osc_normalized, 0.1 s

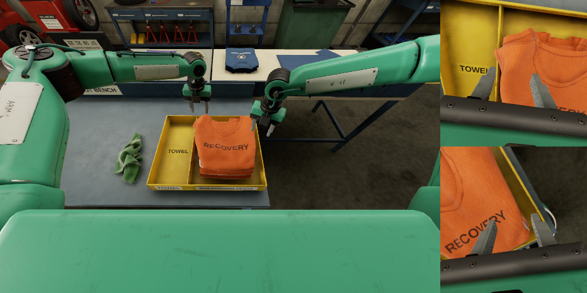R 518 -168 1032, 1 1 -100, -40 -92 -1, 56. L 658 96 1015, 1 2 -100, -7 -100 -2, 56. Base. Head 0 56. Camera 128 -1 1495, 56 0 -83, 0 -100 0

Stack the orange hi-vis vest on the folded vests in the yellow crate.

[0.010, -0.004, 0.004, 0.002, 0.006, 0.021, -0.02, 0.022, 0.001, -0.003, 0.000, 0.011, 0.025, -0.02, 0.000, 0.000, 0.000, 0.000, 0.000]
